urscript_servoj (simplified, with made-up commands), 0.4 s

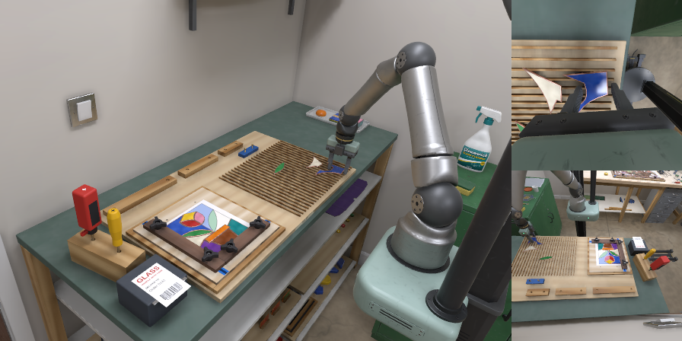R joints 44 36 5 106 -5 38 48, 428 -328 38, 0 -1 -100, -99 -11 0, 54. Torso joints 588. Base. Camera -21 929 762, 47 -72 -51, -80 -59 8
servoj([0.7650, 0.6365, 0.0846, 1.8445, -0.0899, 0.6618, 0.8371])
rq_move(130)
set_torso([0.588])
set_base([0.000, 0.000, 0.0000])

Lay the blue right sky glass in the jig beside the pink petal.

servoj([0.7628, 0.6382, 0.0838, 1.8427, -0.0897, 0.6613, 0.8386])
rq_move(223)
set_base([0.000, 0.000, -0.0002])
